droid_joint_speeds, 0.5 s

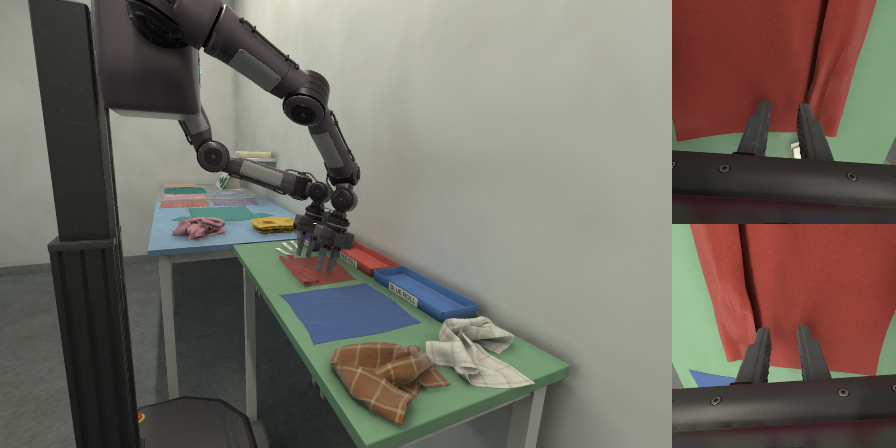R joints 65 -2 -121 38 -63 17 47, 456 -64 28, -27 1 -96, 96 0 -27, 24. L joints 19 -5 -7 56 -35 -91 -46, 455 101 29, -27 0 -96, -96 0 27, 24. Torso joints 871. Base. Camera 60 -936 365, 43 88 -21, 90 -43 3

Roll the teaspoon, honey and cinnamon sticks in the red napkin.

[0.12, 0.30, 0.11, 0.58, 0.20, -0.52, 0.21, 0.75, -0.10, 0.14, -0.22, 0.30, 0.04, 0.22, 0.10, 0.75, 0.000, 0.000, 0.000, 0.000]
